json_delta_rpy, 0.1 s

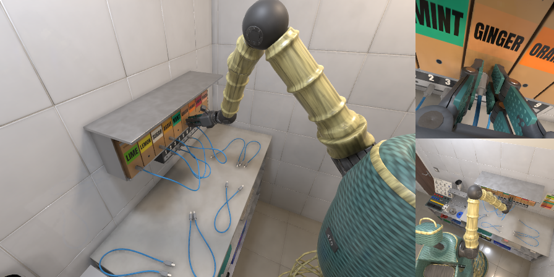R 702 -604 380, 87 -32 -37, -35 -94 0, 16. Base. Camera 501 319 919, 10 -81 -57, -99 -10 -2

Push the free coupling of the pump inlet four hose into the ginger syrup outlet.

{"arm": {"position": {"x": 4.0, "y": -1.3, "z": 0.0}, "grip": 0.00}}
